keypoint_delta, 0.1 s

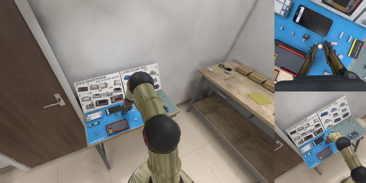R -121 954 702, -26 94 21, 63 0 78, 30. Camera 992, 0 70 72, 100 0 0

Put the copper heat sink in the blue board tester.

R500502500500500500500500500
